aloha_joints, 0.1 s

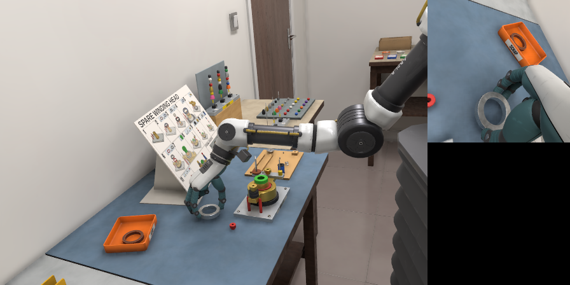R joints 26 15 70 35 -66 -39, 563 -296 24, 0 0 -100, 87 50 0, 53, tips 15 13 124, 23 81 125, 6 81 125, -9 40 60, -21 40 54. Torso joints 440. Base. Camera 344 560 567, 19 -91 -37, -98 -15 -13
[0.458, 0.261, 1.219, 0.617, -1.159, -0.672, 0.55, 0.015, 0.013, 0.124, 0.023, 0.081, 0.125, 0.006, 0.081, 0.125, -0.009, 0.040, 0.060, -0.021, 0.040, 0.054, 0.440, 0.000, 0.000, 0.000]

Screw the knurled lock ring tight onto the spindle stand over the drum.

[0.435, 0.292, 1.353, 0.630, -1.256, -0.612, 0.40, 0.016, 0.031, 0.122, 0.023, 0.071, 0.124, 0.006, 0.073, 0.124, -0.009, 0.041, 0.058, -0.021, 0.040, 0.052, 0.440, 0.000, 0.000, 0.000]
